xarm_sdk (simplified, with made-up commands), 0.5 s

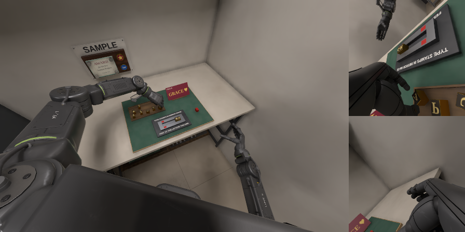R 484 -191 74, 62 78 -10, 79 -61 7, 81, tips 13 -10 103, 18 89 104, 3 90 105, -11 90 102, -24 88 86. L 584 228 55, 32 -7 -94, 23 97 0, 17, tips 12 -18 104, 13 -60 106, 5 -36 62, -9 -34 55, -18 -33 50. Base. Camera 124 18 623, 57 14 -81, 23 -97 0
right.set_servo_cartesian([484.5, -190.8, 74.3, 146.2, -83.3, 85.8])
right.set_gripper_position(850)
right.move_thumb(12.5, -10.3, 103.3)
right.move_index(17.8, 89.0, 104.3)
right.move_middle(3.3, 89.6, 105.3)
right.move_ring(-10.6, 89.9, 102.2)
right.move_little(-23.6, 87.9, 85.8)
left.set_servo_cartesian([584.1, 228.2, 54.7, 179.7, 19.3, 166.6])
left.set_gripper_position(183)
left.move_thumb(12.1, -18.4, 104.1)
left.move_index(12.6, -60.5, 105.6)
left.move_middle(5.2, -36.2, 62.2)
left.move_ring(-8.6, -33.7, 55.3)
left.move_little(-18.2, -33.0, 50.2)
base.move(0.0, 0.0, 0.0)

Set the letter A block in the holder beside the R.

right.set_servo_cartesian([484.6, -190.9, 74.2, 145.8, -83.3, 86.3])
left.set_servo_cartesian([584.3, 228.2, 37.7, 180.0, 18.8, 166.3])
left.set_gripper_position(185)
left.move_thumb(12.2, -19.0, 104.1)
left.move_index(12.5, -59.8, 105.5)
left.move_middle(5.1, -36.4, 62.4)
left.move_ring(-8.7, -33.4, 55.2)
left.move_little(-17.9, -33.2, 50.3)
base.move(0.1, -0.2, 0.0)
